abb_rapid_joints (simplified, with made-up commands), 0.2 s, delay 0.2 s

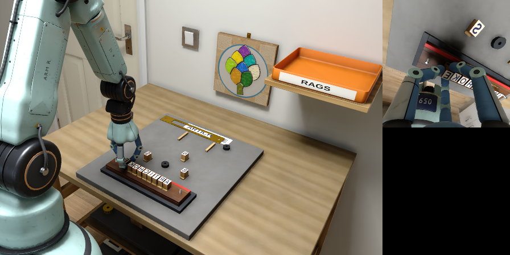R joints 12 14 136 0 23 99, 304 -77 72, -2 -3 -100, -36 -93 3, 15, tips 0 -12 144, 16 6 146, -16 6 146. Torso joints 272. Base. Camera -491 -450 739, 83 18 -53, 23 -97 4
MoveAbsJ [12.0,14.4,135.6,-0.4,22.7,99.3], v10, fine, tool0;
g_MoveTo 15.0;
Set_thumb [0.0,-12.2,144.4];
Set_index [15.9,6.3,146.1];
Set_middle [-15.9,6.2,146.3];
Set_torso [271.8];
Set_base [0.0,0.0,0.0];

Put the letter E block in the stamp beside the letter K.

MoveAbsJ [11.8,15.1,135.6,-0.4,21.9,99.4], v20, fine, tool0;
g_MoveTo 0.2;
Set_thumb [0.0,-8.7,143.0];
Set_index [4.2,4.0,141.1];
Set_middle [-2.9,4.1,141.2];
Set_base [-0.1,0.0,0.0];
